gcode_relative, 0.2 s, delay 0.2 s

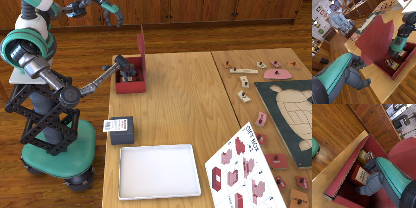R 511 -61 841, 17 -1 -98, 2 100 0, 61, tips 16 6 125, 21 82 126, 4 83 126, -12 83 121, -28 81 110. L 459 159 1090, 6 -2 -100, -93 35 -7, 40, tips 15 -19 124, 21 -74 125, 4 -75 125, -13 -76 122, -27 -78 109. Base. Camera 518 -1470 1892, 8 74 -66, 99 -12 -1

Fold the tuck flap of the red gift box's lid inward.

T1 G91 G1 X0.0 Y0.0 Z0.0 A0.0 B0.0 C0.0 S62.4
T2 G91 G1 X0.0 Y0.0 Z0.0 A0.0 B0.0 C0.0 S42.0
